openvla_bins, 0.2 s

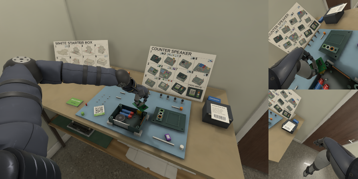R 500 122 248, 0 80 60, 54 -50 67, 96, tips 15 -12 123, 21 106 124, 4 106 125, -13 107 122, -28 104 102. L 38 74 677, 1 79 61, -76 40 -51, 14, tips 15 -27 124, 15 -66 126, 7 -45 63, -10 -43 56, -22 -42 51. Base. Head 33 37. Camera 558, 0 -80 -60

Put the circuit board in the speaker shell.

128 128 128 128 128 128 255 128 128 128 128 128 128 128 128 128 128 128 128 128 128 128 122 134 117 129 163 154 0 128 128 128 128 128 128 128 128 128 128 128 128 128 128 128 128 128 128 128 128
